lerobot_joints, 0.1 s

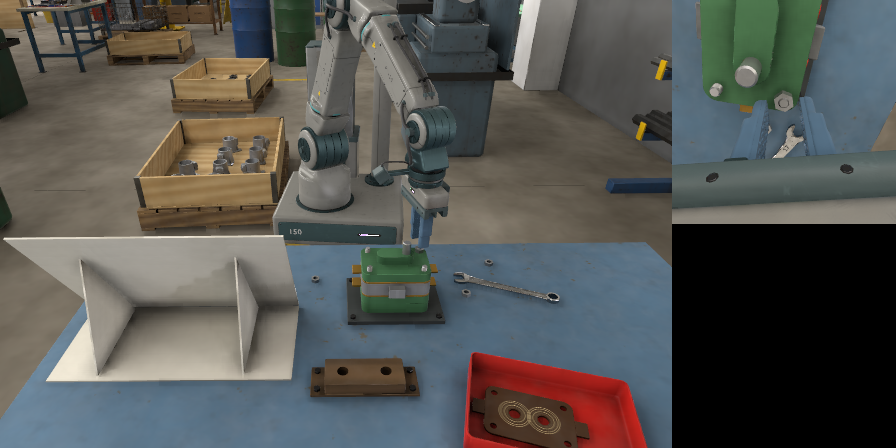R joints -37 15 -5 111 1 54 101, 431 240 138, 0 0 -100, -93 -36 0, 26. Torso joints 451. Base. Camera 1234 164 635, -86 -10 -51, -11 99 -1
{"j1.pos": -36.9, "j2.pos": 15.4, "j3.pos": -4.5, "j4.pos": 110.8, "j5.pos": 1.2, "j6.pos": 53.8, "j7.pos": 100.6, "grip.pos": 24, "t1.pos": 451.0, "forward.pos": 0.0, "left.pos": 0.0, "turn_left.pos": 0.0}

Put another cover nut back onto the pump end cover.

{"j1.pos": -35.0, "j2.pos": 11.6, "j3.pos": -4.2, "j4.pos": 110.0, "j5.pos": 0.7, "j6.pos": 58.5, "j7.pos": 93.2, "grip.pos": 24, "t1.pos": 451.0, "forward.pos": 0.0, "left.pos": 0.0, "turn_left.pos": 0.0}
